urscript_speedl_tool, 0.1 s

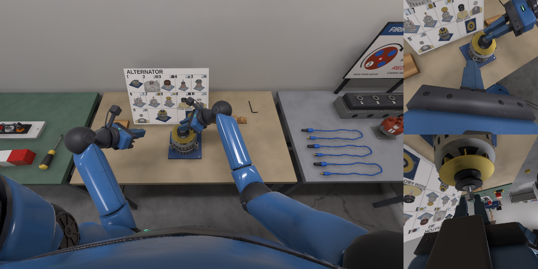R -87 668 470, -72 67 18, -24 0 -97, 18. L -230 582 375, 42 71 56, 80 -1 -60, 0. Base. Camera 849, 0 84 54, 100 0 0

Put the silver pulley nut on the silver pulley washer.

speedl(in_tool([0.000, 0.000, 0.000, 0.00, 0.00, 0.00]), a=5) # right
rq_move(255) # right
speedl(in_tool([0.000, 0.000, 0.000, 0.00, 0.00, 0.00]), a=5) # left
rq_move(254) # left
set_base([0.000, 0.000, 0.00])
